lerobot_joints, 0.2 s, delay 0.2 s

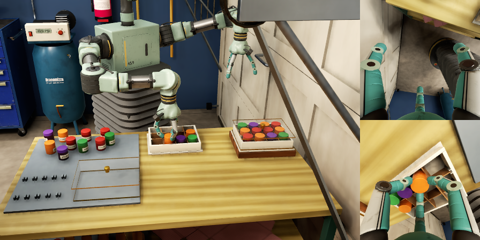R joints 86 29 -89 90 -128 108 35, 542 -142 68, 0 0 -100, -99 16 0, 34, tips 0 -26 146, 22 12 146, -21 12 146. L joints 115 51 -101 97 -114 119 -72, 490 307 234, 0 0 -100, 22 -98 0, 142, tips 0 82 147, 71 -41 147, -71 -41 147. Torso joints 288. Base. Camera 1550 -906 769, -69 56 -45, 63 78 0
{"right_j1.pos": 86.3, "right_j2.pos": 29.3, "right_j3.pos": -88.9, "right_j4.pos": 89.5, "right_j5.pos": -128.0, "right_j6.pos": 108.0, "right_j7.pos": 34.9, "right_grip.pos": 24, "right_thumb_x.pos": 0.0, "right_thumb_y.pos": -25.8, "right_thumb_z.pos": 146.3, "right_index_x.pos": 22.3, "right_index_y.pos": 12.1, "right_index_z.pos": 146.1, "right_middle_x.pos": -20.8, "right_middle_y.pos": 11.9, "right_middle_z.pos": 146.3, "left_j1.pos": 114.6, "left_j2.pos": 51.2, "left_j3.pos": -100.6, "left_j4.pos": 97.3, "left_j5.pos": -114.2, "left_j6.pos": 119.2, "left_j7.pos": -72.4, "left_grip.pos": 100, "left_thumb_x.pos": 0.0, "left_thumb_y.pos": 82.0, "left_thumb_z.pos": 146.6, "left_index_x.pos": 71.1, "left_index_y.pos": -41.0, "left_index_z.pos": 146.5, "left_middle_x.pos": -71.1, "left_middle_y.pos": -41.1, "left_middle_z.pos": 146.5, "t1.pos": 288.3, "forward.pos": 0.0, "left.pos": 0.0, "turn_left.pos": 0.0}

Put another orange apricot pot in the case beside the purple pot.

{"right_j1.pos": 85.1, "right_j2.pos": 29.4, "right_j3.pos": -89.0, "right_j4.pos": 89.6, "right_j5.pos": -128.5, "right_j6.pos": 107.0, "right_j7.pos": 35.5, "right_grip.pos": 14, "right_thumb_x.pos": 0.0, "right_thumb_y.pos": -14.1, "right_thumb_z.pos": 141.9, "right_index_x.pos": 9.9, "right_index_y.pos": 3.6, "right_index_z.pos": 140.1, "right_middle_x.pos": -8.8, "right_middle_y.pos": 3.9, "right_middle_z.pos": 141.3, "left_j1.pos": 114.6, "left_j2.pos": 51.3, "left_j3.pos": -100.6, "left_j4.pos": 97.3, "left_j5.pos": -114.2, "left_j6.pos": 119.2, "left_j7.pos": -72.4, "left_grip.pos": 100, "left_thumb_x.pos": 0.0, "left_thumb_y.pos": 82.0, "left_thumb_z.pos": 146.6, "left_index_x.pos": 71.1, "left_index_y.pos": -41.0, "left_index_z.pos": 146.5, "left_middle_x.pos": -71.1, "left_middle_y.pos": -41.1, "left_middle_z.pos": 146.5, "t1.pos": 288.3, "forward.pos": -0.2, "left.pos": 0.1, "turn_left.pos": 0.0}
